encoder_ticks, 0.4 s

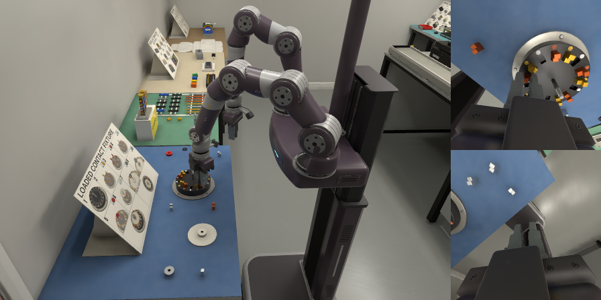R joints 19 11 44 123 -4 3 16, 276 -262 122, -1 0 -100, -52 -85 0, 14. L joints -31 42 33 81 0 23 73, 415 -26 61, 1 0 -100, 66 -75 1, 15. Torso joints 831. Base. Camera 374 963 877, -4 -83 -56, -100 5 0
2259,2169,2546,3443,2006,2084,2235,14,1693,2529,2425,2967,2045,2312,2873,15,831,0,0,2048

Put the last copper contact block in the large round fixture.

2259,2168,2546,3444,2007,2084,2234,14,1696,2504,2425,2984,2044,2320,2859,14,831,0,0,2048
